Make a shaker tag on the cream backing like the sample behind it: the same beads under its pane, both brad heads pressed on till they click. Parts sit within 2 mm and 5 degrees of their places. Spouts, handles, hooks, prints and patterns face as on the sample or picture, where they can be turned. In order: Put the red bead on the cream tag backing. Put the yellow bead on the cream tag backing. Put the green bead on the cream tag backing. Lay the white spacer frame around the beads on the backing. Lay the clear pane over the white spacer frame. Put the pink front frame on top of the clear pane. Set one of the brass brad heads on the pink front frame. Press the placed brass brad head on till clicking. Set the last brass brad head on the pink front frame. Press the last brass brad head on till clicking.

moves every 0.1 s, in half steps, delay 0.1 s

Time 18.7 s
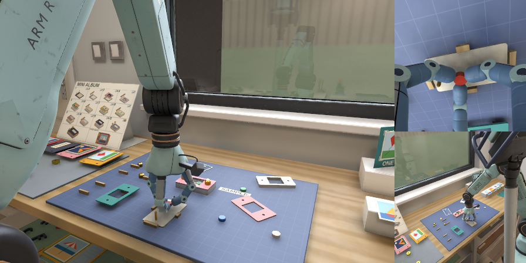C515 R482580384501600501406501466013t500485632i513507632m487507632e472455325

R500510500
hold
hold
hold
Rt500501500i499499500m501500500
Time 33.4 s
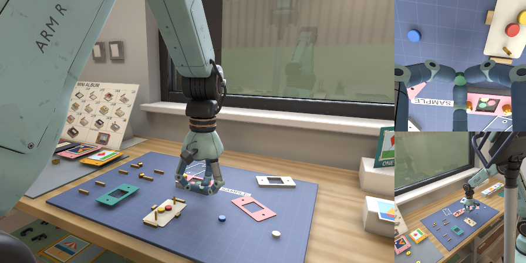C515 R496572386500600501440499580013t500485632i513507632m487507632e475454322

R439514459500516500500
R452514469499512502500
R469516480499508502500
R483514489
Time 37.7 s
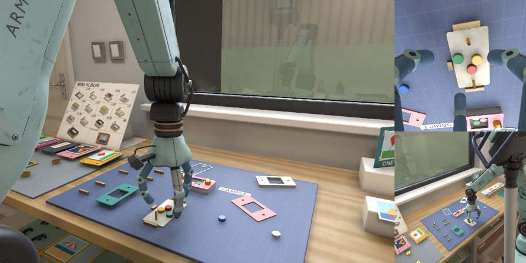C515 R484572380500600501467499594075t500455647i540523646m460523647e471451318

R506510518500534500500
R505514515500528500500
R503516512500522500500
R503516508502516501500
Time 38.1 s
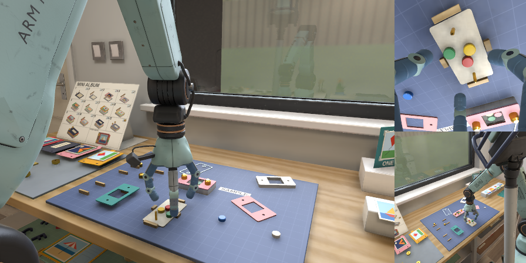C515 R484575384500600500490500599076t500454647i540523646m460523647e472454322

R500516504502510501500
R497510507
R495502511
R495500511
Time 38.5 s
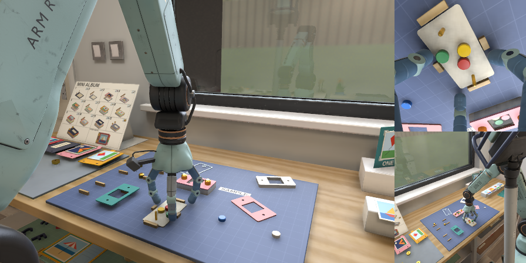C515 R484577386500600501496499600076t500454647i540523646m460523647e473455325

R496500509
R495500507
R495500507
hold
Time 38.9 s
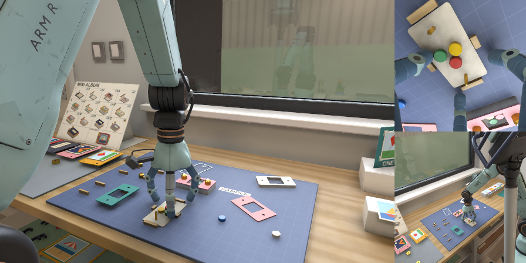C515 R483577387500600501496499600076t500454647i540523646m460523647e473455326

hold
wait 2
R501496498t500493500i506503500m494503500
R503492497
R505484498
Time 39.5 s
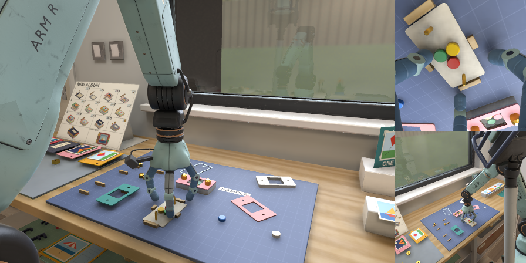C515 R483576388500600501496499600082t500451647i542524646m457524647e472455325

R508476501
R519468510500502500500
R535464519
R557468529
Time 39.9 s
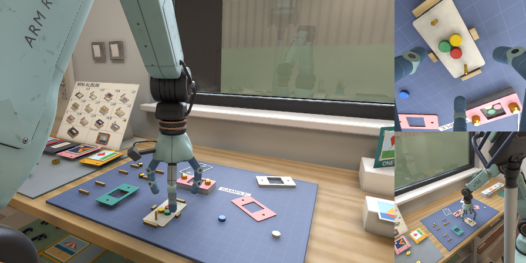C515 R487571389500600501497499600088t500448647i545526646m454526647e473454323

R574472536498502499500
R585480540
R589488542501504498500
R590494544
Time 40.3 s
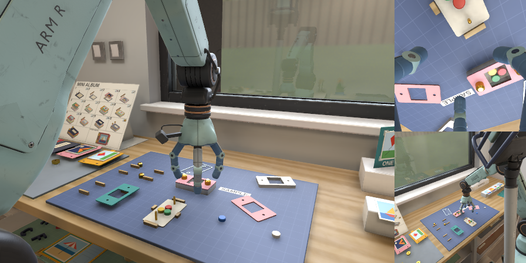C515 R503565397500600501498499600088t500448647i545526646m454526646e479459328

R590498544500502500500
R592502543500502500500
R591506543503504499500
R590508544
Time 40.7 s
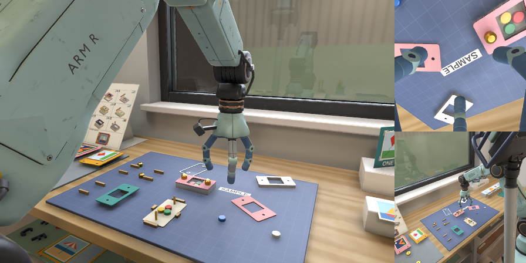C515 R523564407499600501500499600088t500448647i545526646m454526646e488470337

R590510544501502498500
R587514541
R581516539501502498500
R567516532
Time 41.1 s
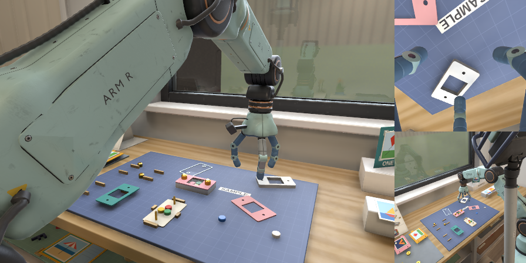C515 R542567416499600501502499600088t500448647i545526646m454526646e498487346

R552516526503502499500
R536514517
R522514509
hold
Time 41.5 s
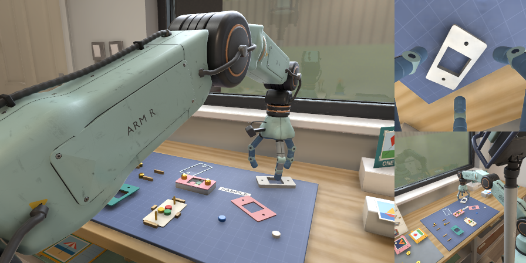C515 R553570421500600501503499600088t500448647i545526646m454526646e504499350

R501502503
hold
hold
R500506500498502499500
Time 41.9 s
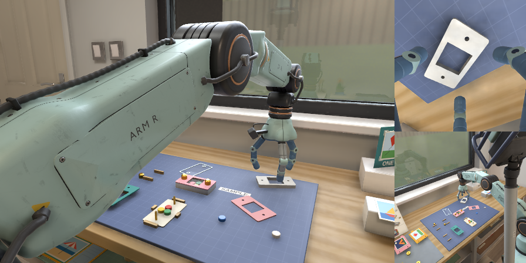C515 R553571422500600502503498600088t500448647i545526646m454526646e504499350

R499514502
R499524502
R500528500
R500526500
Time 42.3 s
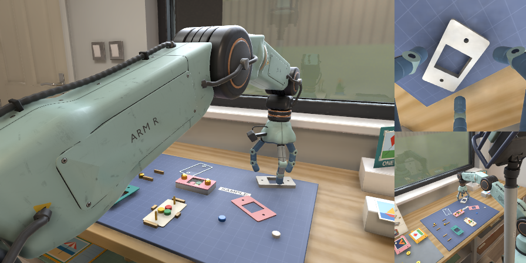C515 R553574422500600501504499600088t500448647i545526646m454526646e504501351

R500518500
R500508500
Rm500501500
hold
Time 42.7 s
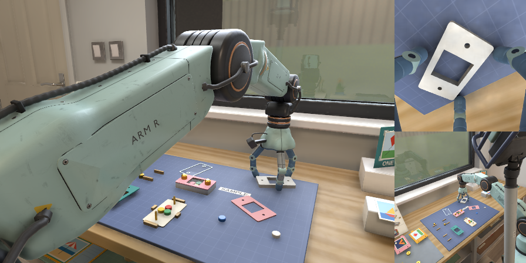C515 R553577422501600501504499600088t500448647i545526646m455526646e504501351

hold
Rt500505500i495498501m505498501
hold
Rt500505500m505498500
Rt500505500i496498500
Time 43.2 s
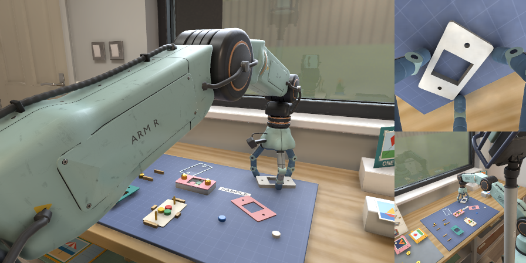C515 R553577422501600501504499600083t500452647i544525647m456525647e504501351

Rt500505499i496498500m504498500
Rt500505497i500500499m504497499
Rt500501500m501500500
Rt500503501i495497500m505497500
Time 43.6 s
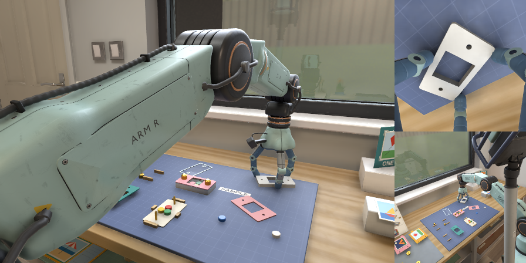C515 R553577422500600501504499600079t500456645i543525646m459524646e504501351

Rt500504501i493495500m506496500
Rt500505500i493495500m506495500
R498498499t500505499
R495488496499498502500t500506499
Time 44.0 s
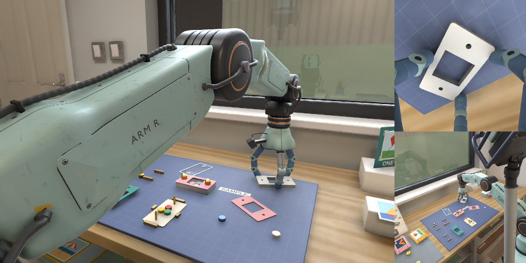C515 R553577422500600501504499600074t500456647i539524646m462523647e504501351

R486474492500494500500i498497499
R473464486500488500500m502496499
R455462479500480500500
R439466470500474500500i500496500m501495499
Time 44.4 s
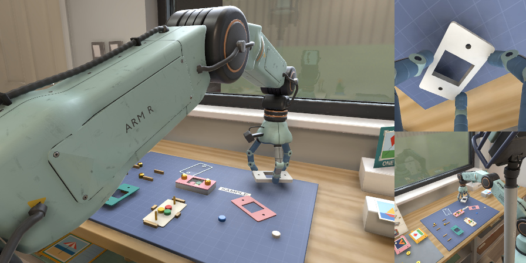C515 R547570419500600501494499600072t500456647i538523646m463523646e500490348

R425472462499468502500
R418478459499464502500
R414482457500462500500
R412488456498464499500
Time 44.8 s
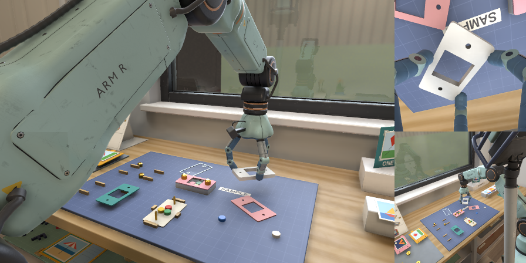C515 R530565410500600502469498595073t500455647i539523646m463523646e490472339

R414492457497464501500t500506499i500496500m500495500
R414496457499464502500
R414498457499464502500
R412500456499462502500
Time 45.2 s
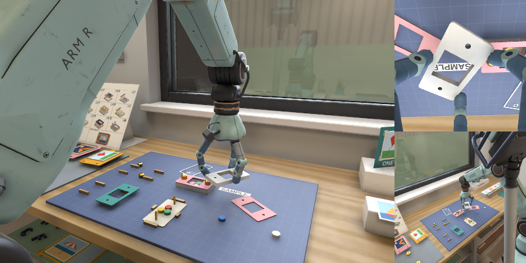C515 R510565400500600501444499583073t500455647i539523646m462522646e481461330

R414502457499462502500
R416504458499464502500
R418508459499466502500
R421510460498466499500
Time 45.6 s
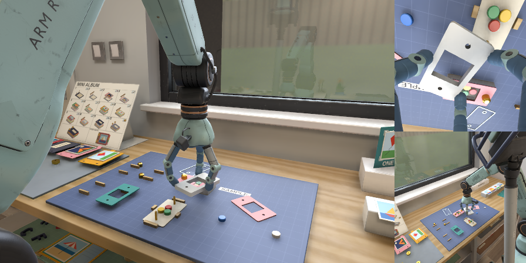C515 R492566391500600502423499564073t500455647i539523646m462522646e474454322

R432510467498470499500
R444512472499476502500
R459514478499482502500
R475512487499490502500
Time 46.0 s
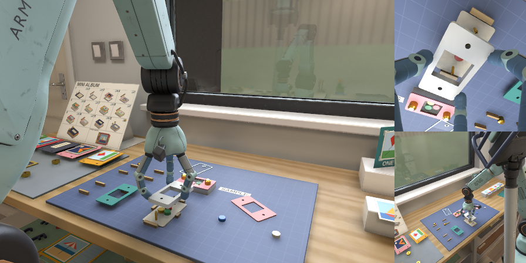C515 R479569384501600501412500548073t500455647i539523646m462522646e470451318

R487510495499494502500
hold
hold
hold
R500504500
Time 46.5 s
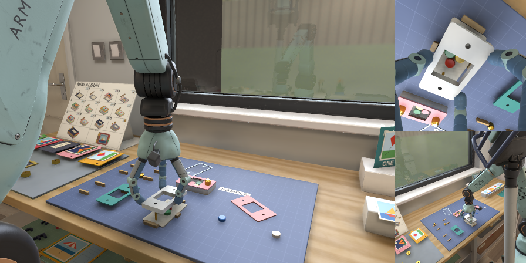C515 R478570383500600501411499546073t500455647i539523646m462522646e470451319

R500510500
R500516500
R500518500
R500520500
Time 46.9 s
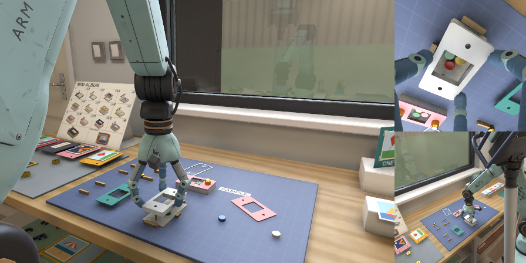C515 R478573383500600501411499546073t500455647i539523646m462522646e470452320

R500520500
R500516500
R500512500
hold
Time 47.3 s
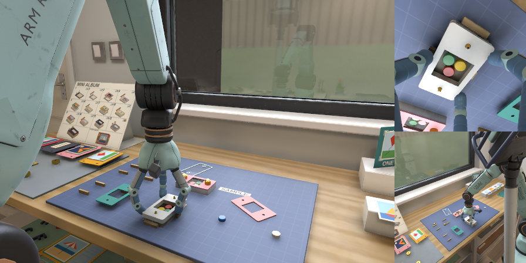C515 R478576383500600501411499546073t500455647i539523646m462522646e471453323

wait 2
Rt500505500i500497500m501497500
Rt500502500i500499500m500499500
Rt500499500i501501500m499501500
Rt500497500i503502500m497501500
R500502500t500495500i505502500m495502500
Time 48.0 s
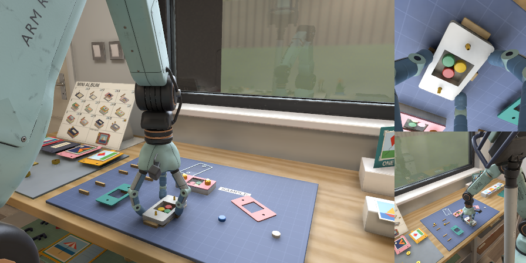C515 R478577383500600501411500546075t500454647i539524646m462523646e471453323

Rt500493500i506502500m493503500
Rt500493500i504501500m495502500
Rt500493500
R500500500
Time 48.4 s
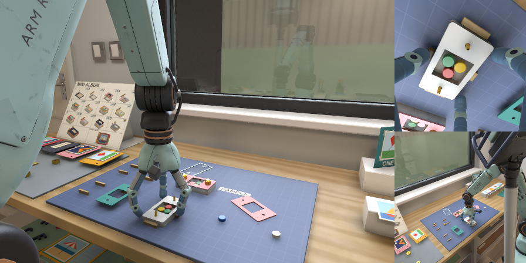C515 R478577383500600501411500546087t500448646i544526646m456526646e471453323

R500494500t500501500
R500488500t500503500
R500476500
R500466500
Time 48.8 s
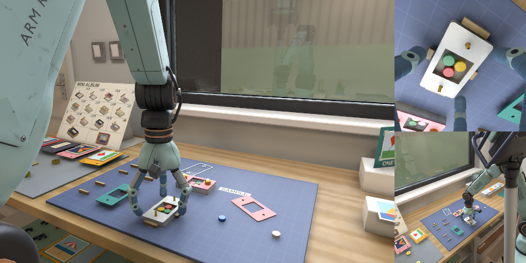C515 R478575383500600501411499546087t500448646i545526646m455526646e470452321

R500462500i499500500
R500466500
R499474502
R499484502
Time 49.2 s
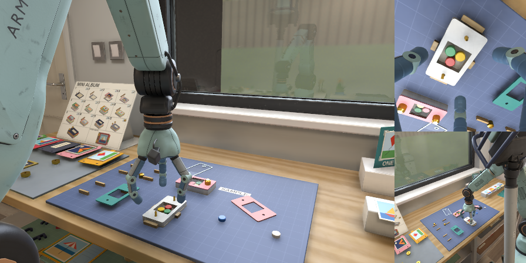C515 R478567383500600501411499546087t500448646i544526646m455526646e469450317

R500492500
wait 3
Rt500499501i502501501m499501501
Rt500491502i508504502m492504502
Rt500481502i517510502m483510502
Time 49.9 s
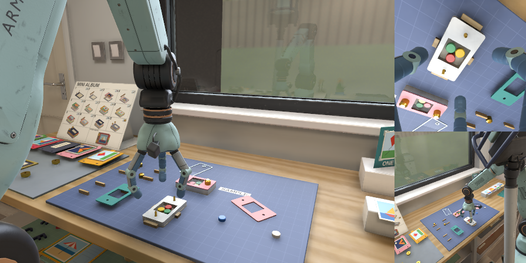C515 R477566383500600501411499546089t500448647i545527647m454526647e469450316

Rt500477500i522512500m478513500
Rt500481499i519511498m482511498
Rt500488498i511506498
Rt500493499
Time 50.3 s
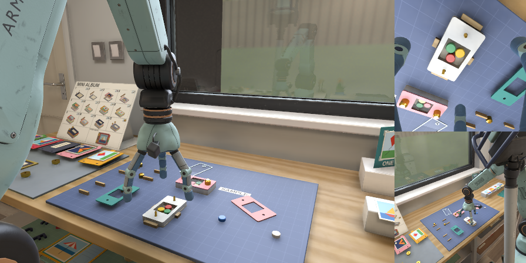C515 R477566383500600501411499546142t500422648i569540647m432540647e469450316

Rt500497499
hold
R501494503t500513500i490494500m510494500
R502486505i489494500
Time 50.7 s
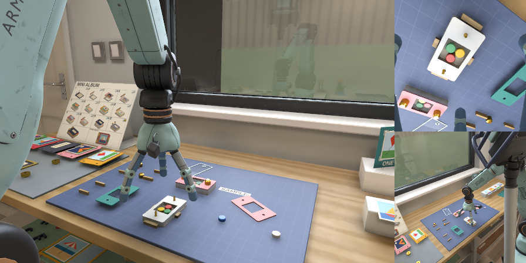C515 R477566383500600501411499546142t500418647i571541647m430541647e469450316

R505478515500502500500t500511499i491495499m509494499
R510474533500504500500t500507499i492495499m509495499
R516476555500508500500t500506500i491494500m510494500
R523482575500510500500t500505500i490494500m511494500
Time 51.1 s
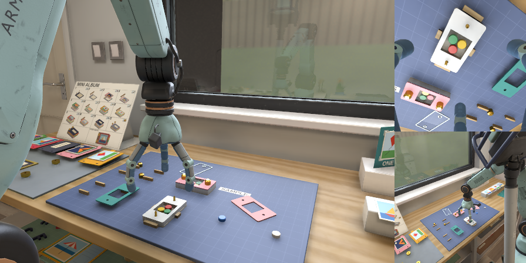C515 R479561389500600501412499548115t500434647i557533647m444532646e469451319

R527492585500510500500t500505500i489494500m511494500
R527500592501512498500t500507500i490494500m509495500
R527506596503512499500t500508500i496498500m504497500
R528512594502512501500t500509500i496498500m503498500
